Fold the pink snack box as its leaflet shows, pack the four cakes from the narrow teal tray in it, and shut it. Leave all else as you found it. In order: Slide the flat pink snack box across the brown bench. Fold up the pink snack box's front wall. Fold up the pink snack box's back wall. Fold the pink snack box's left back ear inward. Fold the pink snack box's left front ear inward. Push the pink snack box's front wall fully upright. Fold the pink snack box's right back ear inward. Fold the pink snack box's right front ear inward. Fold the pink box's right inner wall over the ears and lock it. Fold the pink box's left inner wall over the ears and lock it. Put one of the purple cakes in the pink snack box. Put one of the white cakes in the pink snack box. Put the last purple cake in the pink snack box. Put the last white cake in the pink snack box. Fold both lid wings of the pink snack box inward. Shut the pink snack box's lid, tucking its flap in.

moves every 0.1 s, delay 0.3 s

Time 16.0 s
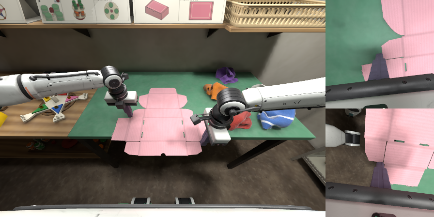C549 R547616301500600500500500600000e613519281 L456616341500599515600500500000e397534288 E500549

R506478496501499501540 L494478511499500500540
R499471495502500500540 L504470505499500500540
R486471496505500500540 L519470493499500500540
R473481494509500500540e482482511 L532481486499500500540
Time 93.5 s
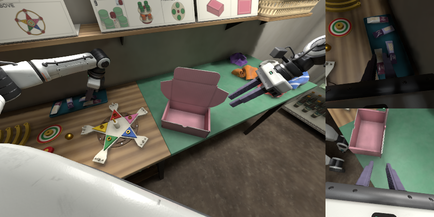C549 R578583336450586512527502596040e618525253 L395601359440580496473485595020e393536303 E518549

L543488476497516500500e507489507
L547489483497523500500e511487511
L550494493497526499500e518490515
Re500499500 L553498502497526500500e525485519
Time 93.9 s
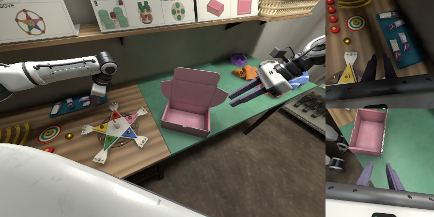C549 R578583336450586512527502596040e618525253 L411597344440580501483486597020e390535301 E518549

L553499505497527500500e531482520
L552498506497527500500e530488517
L552499505498527500500e529494515
L552500506498527500500e528496513
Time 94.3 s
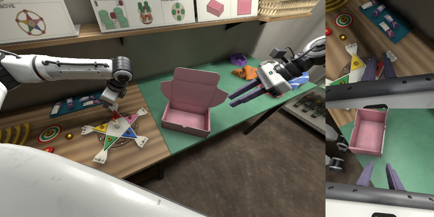C549 R578583336450586512527502596040e618524253 L434594342444580522522489597020e398529307 E518549

L552499506498527500500e528496511
L551498503499527501500e524494509
L551498498499527501500
L551499492499527501500
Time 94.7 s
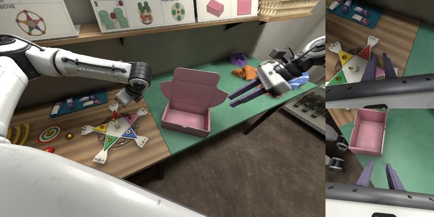C549 R578584336450586512527502596040e618524253 L457594345456580540560493579020e411525314 E518549

L551500488499528501500
L550500485499528501500e523494504
L550499485499527501500
L550499486499526501500
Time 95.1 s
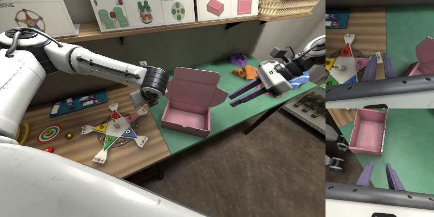C549 R578583336450586512528502596040e617524253 L480592343475580554588496548020e423523318 E518549

L550500486499526501500
L551501487500523501500e525499502
L551501488500517500500e532504501
L551500488500513500500
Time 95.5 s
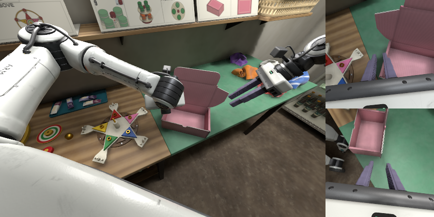C549 R578583336450586512528502596040e617524253 L503592337497581559600499508020e434521320 E518549

L550501488500511500500
L550503488500509500500
L550508490500507500500e541505492
L542510493500505499500
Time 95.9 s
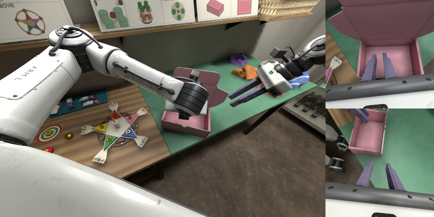C549 R578583336450586512528502596040e617524253 L525593331510581558598500482020e448523320 E518549

L521506497
L504501500500501499500
hold
hold
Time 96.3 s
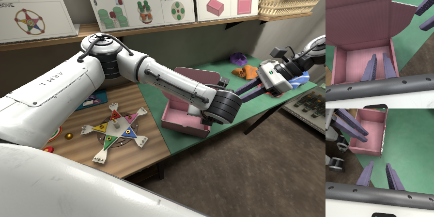C549 R578583336450586512528502596040e617524253 L544595328515581557596501474020e465526317 E518549

L479494503500500500526
L456489507
L448492511e447489509
L448497512
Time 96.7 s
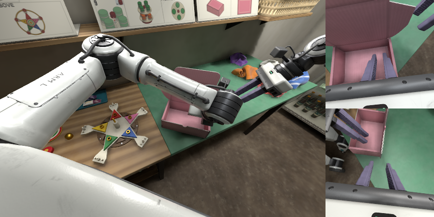C549 R578583336450586512527502596040e617524253 L544595328516581556596500473020e466526317 E518549

L448499512
L447500512
L448500513e443499492
L449500513e445496486
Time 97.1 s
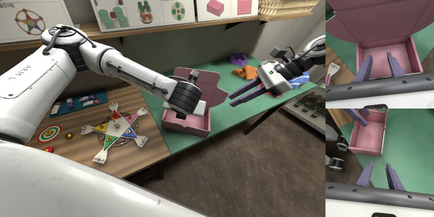C549 R578583336450586512527502596040e617524253 L521592332517581557596499472046e445523320 E518549

L449500514
L449501515
L449501516500498501500
L449501515500494501500e457504472
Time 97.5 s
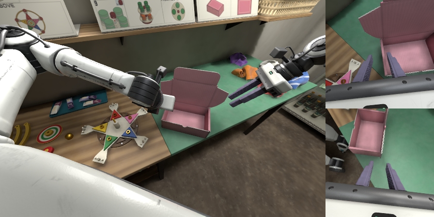C549 R578583336450586512527502596040e617524253 L498592338517581557596500472046e419522317 E518549

L449501512500485500500e470502477
L449501508500476500500e481503485
L448501502500471500500e490504490
L447502497501469500500e490503491
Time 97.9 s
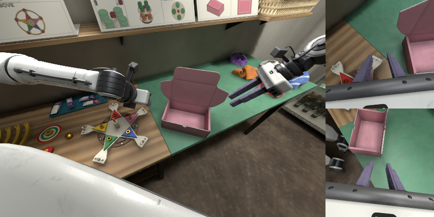C549 R578583336450586512527502596040e618524253 L475592344512581557598500479046e395525304 E518549

L447502495501468500500e492503492
L447502494500468500500e493503492
L447501495500469501500e491503491
L447501495500469501500e491504490
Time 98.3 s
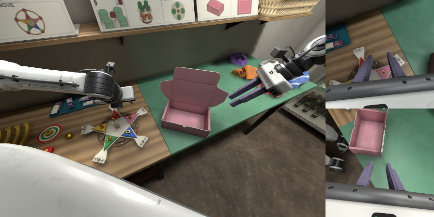C549 R578583336450586512527502596040e617524253 L452593345488581558597498523046e387526298 E518549

L448503496500468500500e493503491
L449504501501468500500e492501491
L450509509501469501500
L454513518500470501500
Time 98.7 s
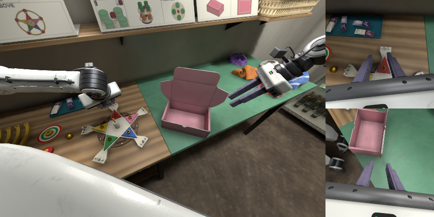C549 R578583336450586512527502596040e618524253 L428594342462581545575498566046e383527293 E518549

L460513527500471500500
L465512533501472500500
L470510539501475501500
L475509541501477501500
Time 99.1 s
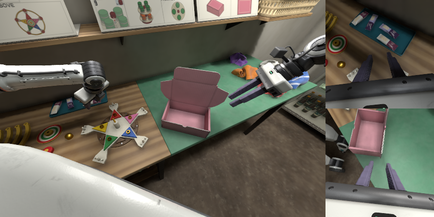C549 R578583336450586512528502596040e618524253 L406598348445580523536498593046e381529291 E518549

L479507538501480500500
L482506533501484500500e532504524
L486505528502487501500e532504521
L493503517502493501500
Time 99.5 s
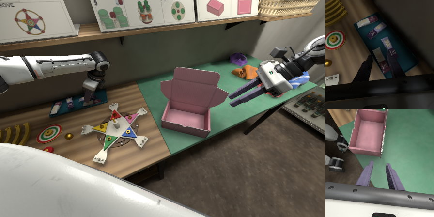C549 R578583336450586512528502596040e618524253 L393603364440580499496498600046e392530302 E518549

hold
hold
hold
L499504502500495500496
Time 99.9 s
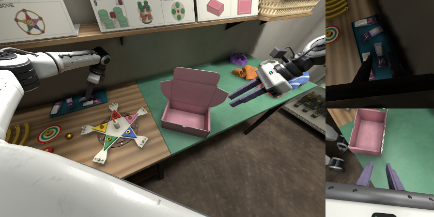C549 R578583336450586512528502596040e617524253 L388605373441580490479497598046e404533311 E518549

L496508503500490500500
L493513501500493500500
L490516498
L489515497
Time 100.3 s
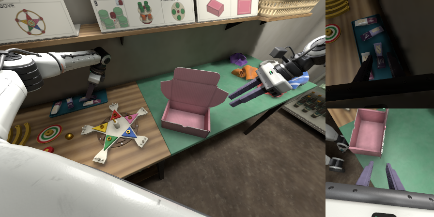C549 R578583336450586512528502596040e618524253 L387606374441580487474497597046e406533312 E518549

L491512498
L495506499
L498502499
hold
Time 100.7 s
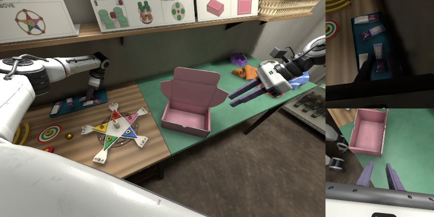C549 R578583336450586512527502596040e618524253 L383612373442580485470497595042e408537313 E518549

L499502500500500500477
hold
hold
hold
hold
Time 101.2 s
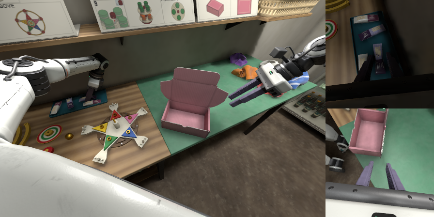C549 R578583336450586512528502596040e617524253 L382613373442580485471497596042e408538313 E518549

hold
L500497500
L501491500
L506484502
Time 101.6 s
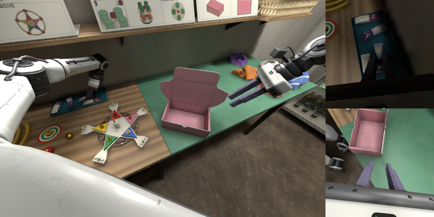C549 R578583336450586512528502596040e617524253 L382613373442580485471497596019e408538313 E518549

L512481503
L510487502
hold
hold
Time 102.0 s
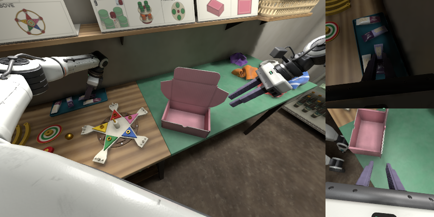C549 R578583336450586512527502596040e618524253 L383609373442580485471496596019e407536312 E518549

hold
L506498490500506500500
L512496480500512500500
L514494475500514500500e467489480
